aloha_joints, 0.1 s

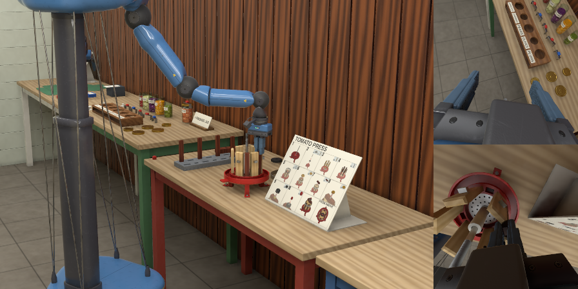R joints 66 30 59 0 -89 -70, 292 -697 943, -1 0 -100, 6 -100 0, 11. L joints 38 8 129 0 -95 0, 460 512 1196, 53 41 -74, 62 -79 0, 94. Torso joints 845. Base. Camera -2069 -2101 1673, 80 55 -25, 57 -82 0
[0.662, 0.142, 2.244, -0.002, -1.654, -0.001, 1.00, 1.155, 0.516, 1.027, -0.003, -1.548, -1.219, 0.11, 0.845, 0.000, 0.000, 0.000]

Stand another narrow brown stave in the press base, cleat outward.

[0.660, 0.142, 2.245, -0.004, -1.655, 0.000, 1.00, 1.155, 0.518, 1.019, -0.003, -1.541, -1.219, 0.27, 0.845, 0.000, 0.000, 0.000]
